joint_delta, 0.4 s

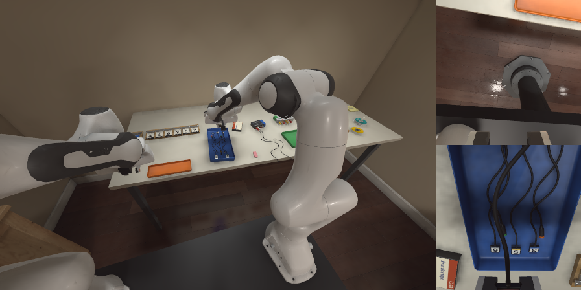R joints -2 24 11 111 -11 39 26, 700 -270 123, 13 -3 -99, 17 99 0, 17. L joints 4 -28 22 156 13 51 -160, 395 203 204, 0 0 -100, 9 -100 0, 30. Camera -84 -23 720, 70 -20 -68, -28 -96 0

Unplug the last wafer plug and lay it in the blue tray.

R506634479380484480490483 L500501500499500501500500
